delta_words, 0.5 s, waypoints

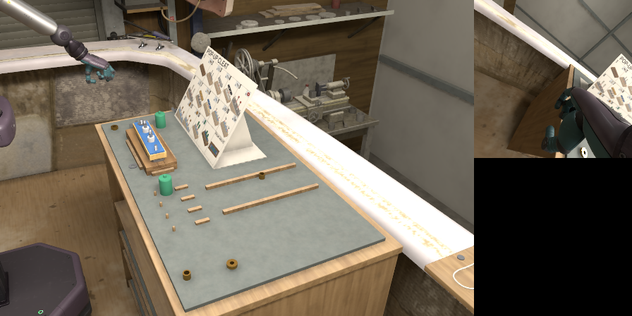R -534 674 1673, -1 100 1, 93 0 36, 23, tips 17 21 107, 17 73 107, 6 43 74, -10 40 67, -22 39 60. Base. Camera 792, 0 52 85, 100 0 0

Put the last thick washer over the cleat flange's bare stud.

R right 87 down 24 near 203 cw 39 open 1t499500500i500500500m499500500r500500500l501501499 B500500500
